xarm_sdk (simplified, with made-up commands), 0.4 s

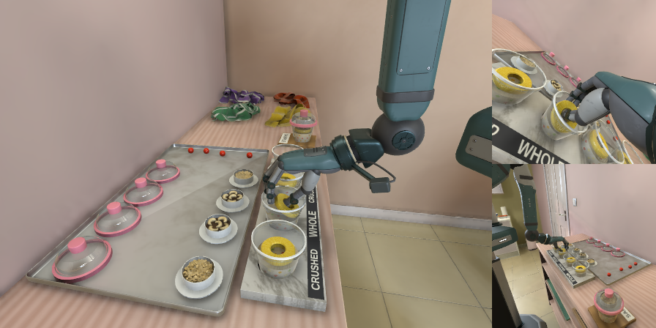R 275 411 72, 19 34 -92, 45 80 39, 14, tips 15 32 124, 24 61 126, 7 61 125. Base. Camera -116 596 375, 85 -25 -46, -30 -95 -2
arm.set_servo_cartesian([275.1, 410.7, 72.2, 157.1, 0.0, 150.4])
arm.set_gripper_position(121)
arm.move_thumb(15.0, 32.4, 124.2)
arm.move_index(23.5, 61.1, 125.5)
arm.move_middle(6.6, 61.0, 125.3)
base.move(0.0, 0.0, 0.0)

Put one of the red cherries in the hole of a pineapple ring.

arm.set_servo_cartesian([277.1, 413.7, 69.8, 154.8, -0.1, 150.4])
arm.set_gripper_position(152)
arm.move_thumb(15.0, 30.5, 124.2)
arm.move_index(23.5, 63.0, 125.5)
arm.move_middle(6.6, 62.9, 125.3)
base.move(0.1, 0.0, 0.0)
